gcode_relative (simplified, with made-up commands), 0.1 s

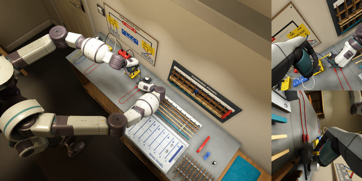R 850 -340 39, 53 53 -66, -58 80 18, 8, tips 21 38 152, 23 78 154, 9 55 80. L 784 -291 237, -1 0 -100, -100 -1 1, 0, tips 24 -50 134, 28 -66 135, 9 -56 79. Base. Camera 286 -821 1421, 30 31 -90, 70 -71 -1

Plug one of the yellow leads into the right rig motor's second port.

T1 G91 G1 X-1.3 Y-0.6 Z1.2 A0.0 B0.0 C0.0 S14.2
T1 M100 (middle) 0.0 -1.3 0.5
